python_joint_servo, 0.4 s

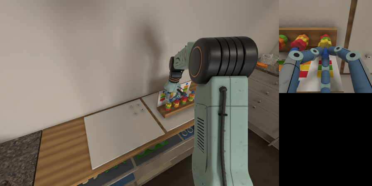R joints 30 26 92 3 58 -91, 455 -257 145, 0 0 -100, 51 86 0, 11, tips 0 -14 146, 12 6 146, -11 6 146. Torso joints 308. Base. Head -27 39. Camera 46 171 662, 69 -35 -63, -45 -89 0
arm.servo_j([0.518, 0.452, 1.604, 0.057, 1.012, -1.583])
arm.gripper.move(0.011)
arm.move_thumb(0.000, -0.014, 0.146)
arm.move_index(0.012, 0.006, 0.146)
arm.move_middle(-0.011, 0.006, 0.146)
torso.move(0.308)
base.move(0.000, 0.000, 0.000)
head.move(-0.472, 0.688)

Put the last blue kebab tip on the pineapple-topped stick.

arm.servo_j([0.518, 0.453, 1.611, 0.057, 1.003, -1.583])
arm.gripper.move(0.000)
arm.move_thumb(0.000, -0.008, 0.143)
arm.move_index(0.005, 0.001, 0.142)
arm.move_middle(-0.004, 0.001, 0.142)
